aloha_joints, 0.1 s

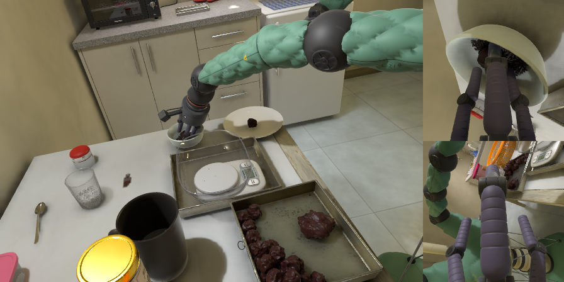R joints 18 43 20 66 53 94 -104, 568 -115 1010, -17 98 -8, 86 11 -50, 80. L joints 2 74 8 37 -30 33 -77, 849 165 794, 50 -1 -87, -87 3 -50, 39. Torso joints 191. Camera 262 722 1312, 54 -62 -57, -81 -57 -14
[0.027, 1.295, 0.135, 0.638, -0.527, 0.579, -1.350, 0.38, 0.312, 0.755, 0.352, 1.152, 0.928, 1.642, -1.809, 0.78, 0.191]

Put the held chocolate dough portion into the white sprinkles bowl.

[0.012, 1.180, 0.183, 0.732, -0.541, 0.568, -1.314, 0.46, 0.312, 0.754, 0.352, 1.153, 0.928, 1.642, -1.809, 0.78, 0.191]
